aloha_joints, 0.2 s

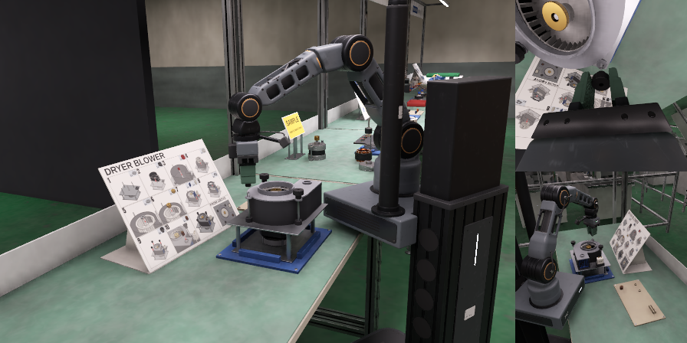R joints -82 29 88 0 63 -161, 132 494 221, 0 -1 -100, -89 46 0, 26. Torso joints 529. Base. Camera -864 1072 550, 82 -50 -26, -53 -85 -3
[-1.426, 0.506, 1.535, -0.003, 1.105, -2.802, 0.28, 0.529, 0.000, 0.000, 0.000]

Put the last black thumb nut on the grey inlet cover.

[-1.425, 0.517, 1.538, -0.002, 1.091, -2.803, 0.00, 0.529, 0.000, 0.000, 0.000]
